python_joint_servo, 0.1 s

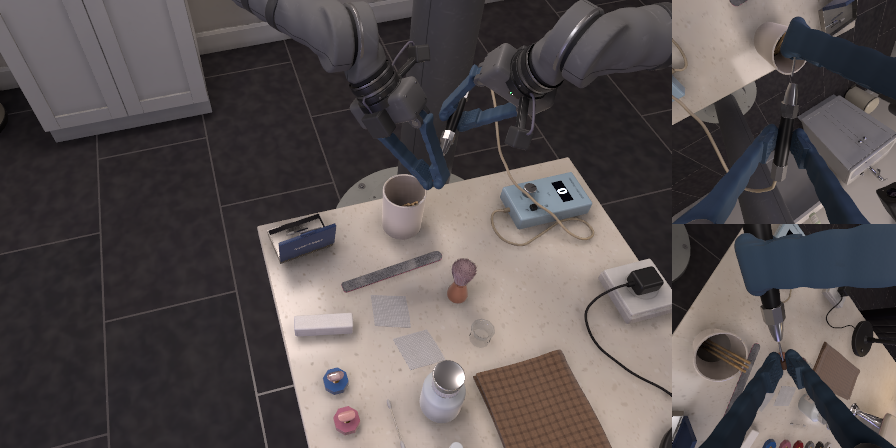R joints 80 19 -90 89 -105 60 -121, 548 114 926, 6 58 -81, 15 80 59, 4. L joints 70 51 -72 108 -98 91 -150, 444 118 961, -22 -54 -81, 14 -84 53, 17. Camera 1153 206 1611, -55 -23 -80, -36 93 -2
right.servo_j([1.398, 0.335, -1.576, 1.549, -1.829, 1.054, -2.106])
right.gripper.move(0.004)
left.servo_j([1.218, 0.886, -1.261, 1.885, -1.710, 1.589, -2.624])
left.gripper.move(0.017)

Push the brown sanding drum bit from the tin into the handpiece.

right.servo_j([1.401, 0.335, -1.575, 1.545, -1.822, 1.063, -2.103])
right.gripper.move(0.000)
left.servo_j([1.218, 0.886, -1.261, 1.884, -1.709, 1.590, -2.624])
left.gripper.move(0.000)
